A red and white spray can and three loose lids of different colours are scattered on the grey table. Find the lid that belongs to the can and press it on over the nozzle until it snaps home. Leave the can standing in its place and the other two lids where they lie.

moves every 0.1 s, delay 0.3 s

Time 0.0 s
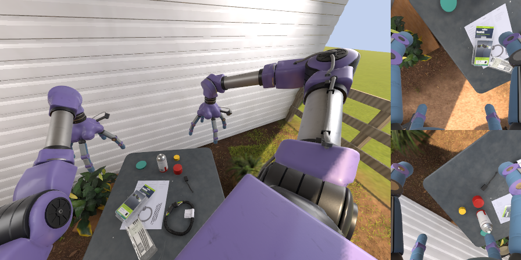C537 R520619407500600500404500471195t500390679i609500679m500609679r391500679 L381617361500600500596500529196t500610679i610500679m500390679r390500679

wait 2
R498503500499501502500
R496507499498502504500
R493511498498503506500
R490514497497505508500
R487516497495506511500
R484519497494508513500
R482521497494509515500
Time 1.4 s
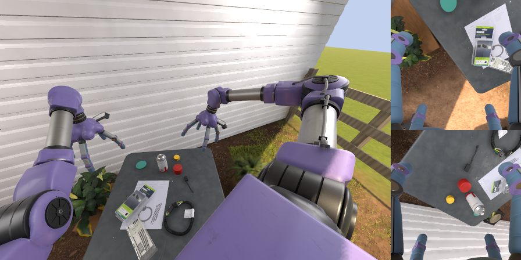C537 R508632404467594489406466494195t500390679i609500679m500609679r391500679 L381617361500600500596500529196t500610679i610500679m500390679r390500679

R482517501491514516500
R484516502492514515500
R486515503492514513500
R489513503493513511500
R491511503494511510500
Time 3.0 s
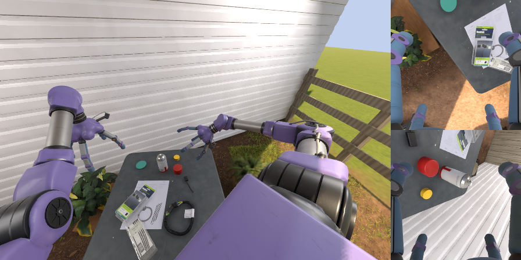C537 R490648406421561494444432547195t500390679i609500679m500609679r391500679 L381617361500600500596500529196t500610679i610500679m500390679r390500679

R488511495508509509500t500505500i489500500m500489500r511500500
R488509496508511508500t500505500i489500500m500489500r511500500
R490507497508513507500t500507500i488500500m500488500r512500500
R492505498507514505500t500508500i489500500m500489500r511500500
R493504499506515503500t500509500i489500500m500489500r511500500
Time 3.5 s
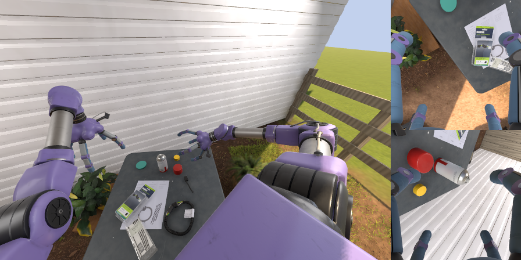C537 R485653404414550509458421544165t500406679i591500679m500591679r409500679 L381617361500600500596500529196t500610679i610500679m500390679r390500679

R495503499505516501500t500509500i488500500m500488500r512500500
R497503498503515499500t500509500i488500500m500488500r512500500
R498503498501514497500t500509500i495500500m500495500r505500500
R498504498500514495500t500509500i495500500m500495500r505500500
R498505496498514493500t500510500
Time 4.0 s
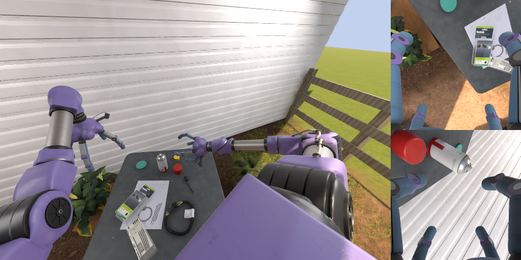C537 R481655404416541537476413542136t500418679i574500679m500574679r426500679 L381617361500600500596500529196t500610679i610500679m500390679r390500679

R498505493496513491500t500504500i491500499m500491499r509500499
R498504494495511491500t500502500i499500500m500498500r502500500
R497505494493508490500t500507499i491500499m500491499r509500499
R495505493492506490500t500504500i503500500m500503500r497500500
R493505494491504490500i503500500
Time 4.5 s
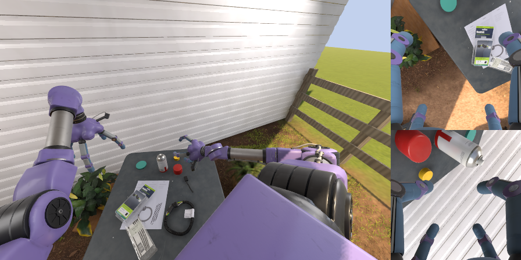C537 R481657403430547554479415547114t500432679i565500679m500565679r435500679 L381617361500600500596500529196t500610679i610500679m500390679r390500679

R493506496490503490500
R492508498489501489500
R491510499488500489500
R490512500487500490500
R490515502487499490500
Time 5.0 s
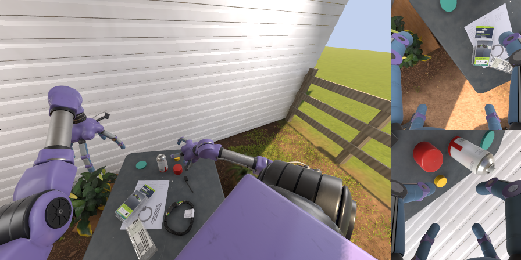C537 R478661400448568552470428563108t500436679i564500679m500564679r436500679 L381617361500600500596500529196t500610679i610500679m500390679r390500679

R490517502487498489500
R490519501487498489500
R491520500486498489500
R491521499486498488500
R492520497488498489500
